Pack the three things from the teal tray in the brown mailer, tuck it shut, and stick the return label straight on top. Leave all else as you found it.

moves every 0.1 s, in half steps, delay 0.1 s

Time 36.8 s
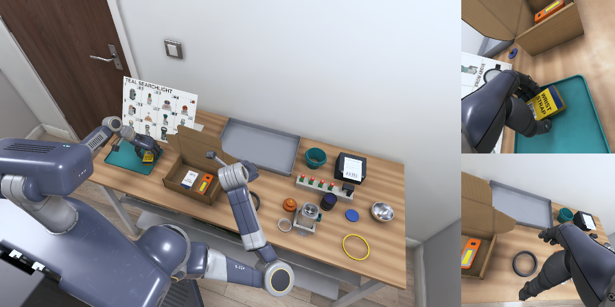C552 R509716388481598510562504578096t515488623i521606624m504606625r487607622l472604602e533707303 L404773454500600500400500501048t515486624i521423625m504423625r487422622l472424609e335728395

Lt500501500i500505500m500505500r500505500l500505500
Lt500497500i500501500m500500499r500506500l500501500
Lt500492499i500502499m500500499
Lt501486498i500503499r500502500
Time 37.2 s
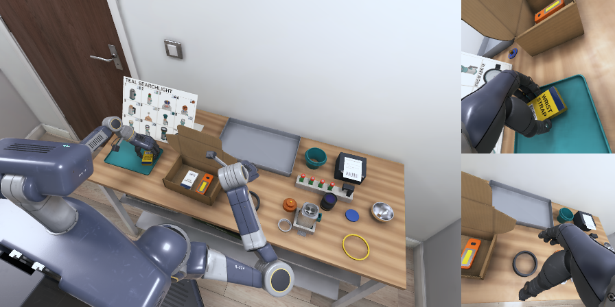C552 R509716388481598510562504578096t515488623i521606624m504606625r487607622l472604602e533707303 L404773454500600500400500501045t515487625i521427626m504427625r487428622l472429609e335728395

L499500498t500486498i500505499m500502500r500502499
L499496498i500506499m500504500r500503499l500501500e495494504
L499482496502498499500i500507499
L500462494r501503499
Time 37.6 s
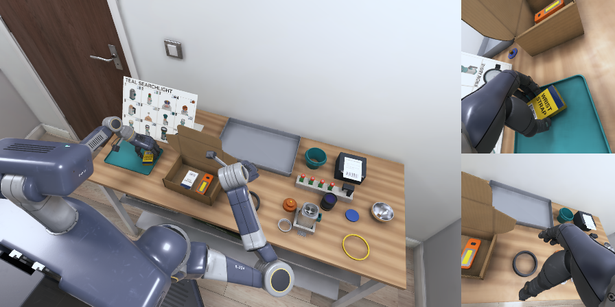C552 R509716388481598510562504578096t515488623i521606624m504606625r487607622l472604602e533707303 L404773454500600500400500501043t516484624i521426625m504426625r487427622l472428609e334727395

L505446480500494500500
L509438466498488501500
L519438451500482500500
L529442442500478500500e485502485
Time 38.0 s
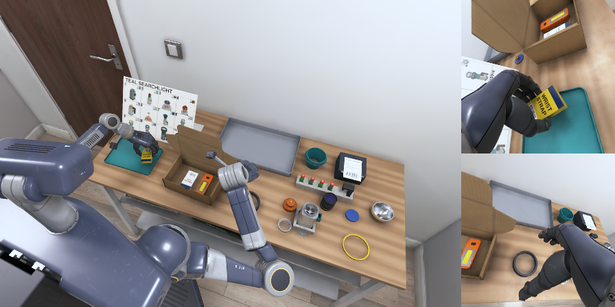C552 R509716388481598510562504578096t515488623i521606624m504606625r487607622l472604602e533707303 L406763451500600500400500496042t516484624i521426625m504427625r488428622l472429609e331726394

L547452439500476500500e497500497
L563464445500474500500
L578478453498474501500
L589486460498474501500
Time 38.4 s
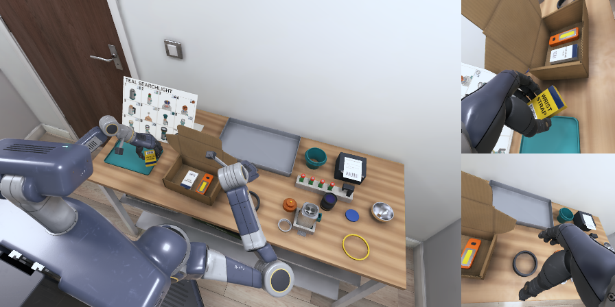C552 R509716388481598510562504578096t515488623i521606624m504606625r487607622l472604602e533707303 L416752439499600501403500478042t516484624i521426625m504427625r488428622l472429609e331727393

L594492463499474498500
L594494463499474498500
L594496465500474500500e570494534
L593498468502474499500t498488498r500502500e578490534
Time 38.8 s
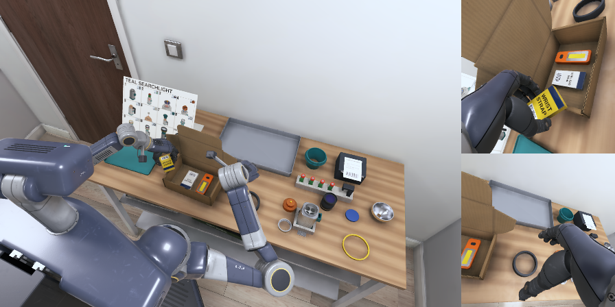C552 R509716388481598510562504578096t515488623i521606624m504606625r487607622l472604602e533707303 L436750431499600500409499459042t516484624i521426625m504427625r488428622l472429609e343728399

L591502468502474499500e582492527
L586508467499474498500e584494518
L570522474499474498500
L551540481500474500500
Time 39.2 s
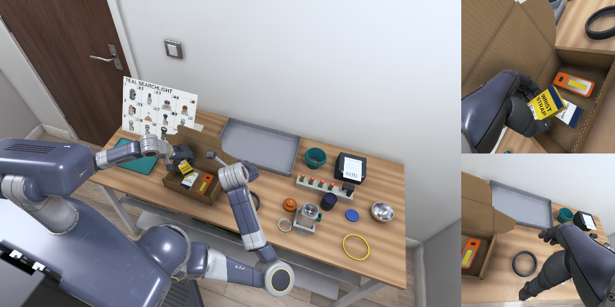C552 R509716388481598510563504578096t515488623i521606624m504606625r487607622l472604602e533707303 L456751424499600500418499442042t515484624i521426625m504426625r487427622l472429609e361726406

L528558488500476500500
L509568493501482498500
L499560498501488498500
L498546499500492500500
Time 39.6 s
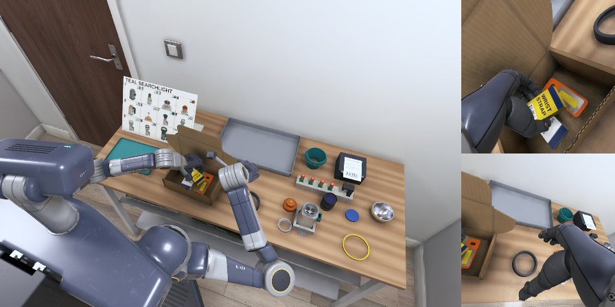C552 R509716388481598510562504578096t515488623i521606624m504606625r487607622l472604602e533707303 L464763421499600500430499429042t514484624i521426625m504426625r487427622l472429609e369730402

L498524499
hold
hold
L498498499
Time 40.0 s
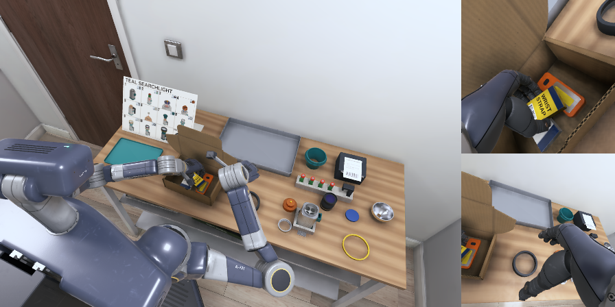C552 R509716388481598510562504578096t515488623i521606624m504606625r487607622l472604602e533707303 L464769421499600500432499426042t514484624i521427625m504426625r487427622l472429609e369733400

hold
Lt501488498m500504498
Le497494505
L496498501
hold
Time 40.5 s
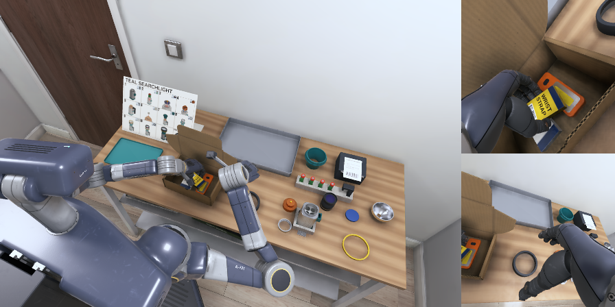C552 R509716388481598510562504578096t515488623i521606624m504606625r487607622l472604602e533707303 L464769421499600500432499427042t515484624i521426625m504427625r487427622l472429609e369732400

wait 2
Rt500508501i500492501m500492500r500492500l500494503 Lt500494500i500503500m500502500r500501500
Rt500512501i500488501m500488500r500488500l500491505 Lt499500500i500501500m500501500r500501500
R494498502500502500500t500512501i500488501m500488500r500488500 L497480497499498498500t500501500i500499500m500498500r500498500l500498500
R491498507501506502500t500505500i500496500m500495500r500495500l501494503 L495458495499494498500t500502500i500497500m500497500r500497500l500497500
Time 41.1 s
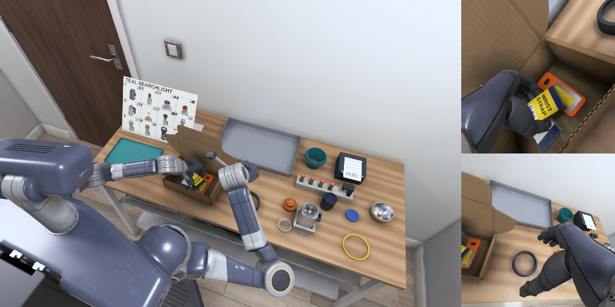C552 R509716388481598510562504578088t515495624i521598626m504599625r488599622l472599605e533707303 L464769422499600500432499427044t515485624i521426625m504427625r487427622l472429609e368732400

R489496512502510506500m500499500r500496500 L490442494496488495500t500503500i500496500m500496500r500495500l500495500
R484496517505512509500t500506500i500497500m500499500 L485432492494482493500t500507500i500491500m500491500r500488500l500488500
R481494520505514509500t500502500i500498500m500497500 L477428494493476490500t500512500i500485500m500485500r500483500l500480498e501488510
R479494521505516511500t500504500i500499500m500498500 L472428496492472488500t500509500r500487499e496490509
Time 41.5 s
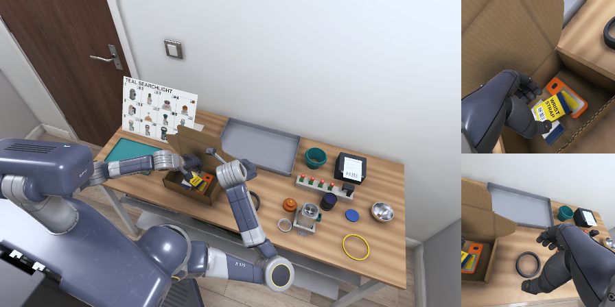C552 R507716391478597513567506574077t515501624i521593626m504594625r488592622l473593608e533707307 L462758420503600498439500421052t515489624i521421625m504422625r487421622l472423610e369731401

R481496520505516511500t500499500m500498500 L464432504490470488500e493494506
R483496519503514510500 L457434510490468488500e491496505
R484496517502512508500 L452438516490468486500e489494505
R484496517504512507500 L451440518490470486500l501501501
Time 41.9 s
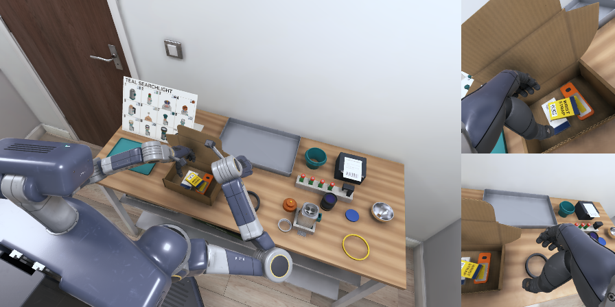C552 R503715396472594518575509566073t515503624i521592626m504591625r488592622l473593608e533707313 L455743421514599493458499409074t515498624i521409625m504409625r487408621l472406607e368729403

R484496517504512507500 L449440519490470488500
R483496515502512508500 L449440519490470488500l500501500
R486496516502512508500 L452440520490470488500
R489496520504510507500 L455442523490468488500
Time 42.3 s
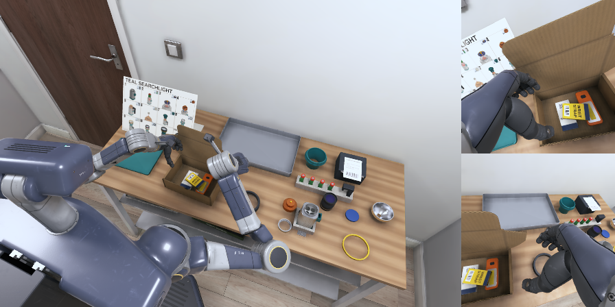C552 R500715400468592523580513559073t515503624i521592626m504591625r488592622l473593608e532708318 L445729425526596490480496402074t515498624i521409625m504409625r487408621l473409608e365728404

R494496529504510507500e498494521 L464450533490468488500
R501498539502510508500 L473460545490470488500
R508498552502510508500 L485470558490470488500
R515498560504510507500 L494478568492468488500e507478517
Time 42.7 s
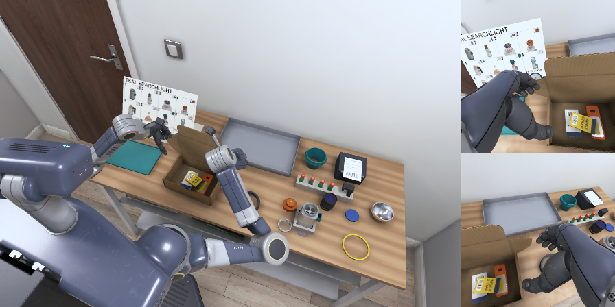C552 R499714407465590527583516553073t515503624i521592626m504591625r488592622l473593608e531707324 L438718433537592491503489401074t515498624i521409625m504409625r487408621l473411609e365724407

R518498565504510505500 L500480573492468486500e507478517
R517498562503508503500 L499482569492472488500
R510498537 L499488540496482493500
R503498510502502501500 L499496511
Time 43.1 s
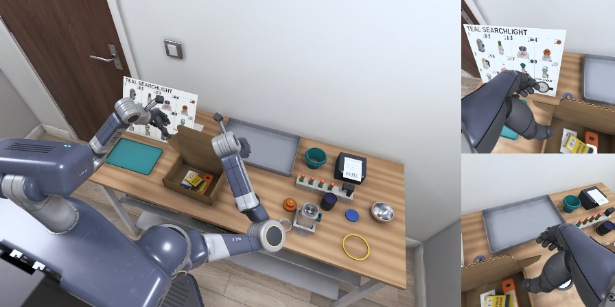C552 R502714421463587531586520547073t515503624i521592626m504591625r488592622l473593608e529705332 L438714448547588494524481405074t515498624i521409625m504409625r487408621l473411609e367720410

L499498496
hold
hold
hold
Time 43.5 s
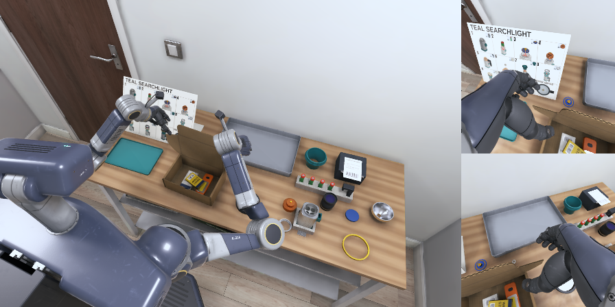C552 R503714422463587533586520547073t515503624i521592626m504591625r488592622l473593608e529705333 L438713450549587496527480406074t515498624i521409625m504409625r487408621l473411609e368719410

R496500499
L499500498
hold
hold
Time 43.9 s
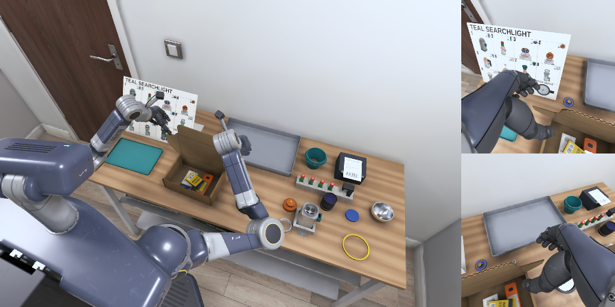C552 R503714423463587533586520547073t515503624i521592626m504591625r488592622l473593608e529705333 L438714450549587496527480406074t515498624i521409625m504409625r487408621l473411609e368720410

hold
R486510518 L521512502
R473522537498502501500e486496533 L543524506499498498500
R473532537496506501500e486496533 L543534506498494499500
R480534526495512504500 L532536503494490500500
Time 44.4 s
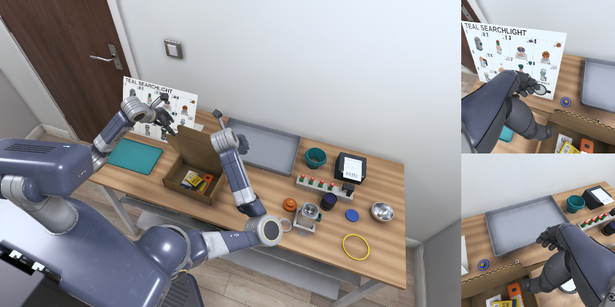C552 R500716426462587532586520546073t515503624i521592626m504591625r488592622l473593608e527705336 L443716451549587496527480406074t515498624i521409625m504409625r487408621l473411609e370720410

R487532514493518506500 L518534499490482501500
R493528504492524508500 L508528498487476499500
R497522497488528510500 L499522496485472500500
R500514494487530512500 L495514495484470502500
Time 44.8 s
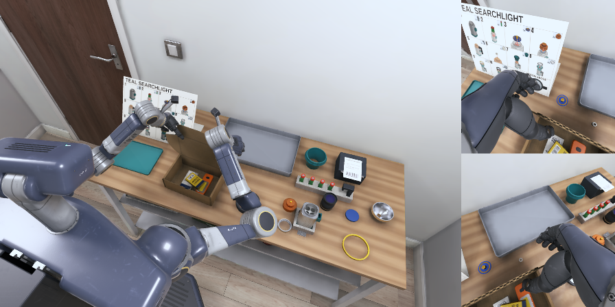C552 R497724431463587532591526533073t515503624i521592626m504591625r488592622l473593608e524706342 L448724452550587495539473412074t515498624i521409625m504409625r487408621l473411609e375721408

R500506492487532512500 L492508494482468503500l499496499
R499504488487532512500 L491504490482468501500l499495498
R496502487487530514500l499500500e491492519 L490502488481468499500l499497499e514484506
R494502487487530514500e496482516 L492502488481470499500l497497499e490464524
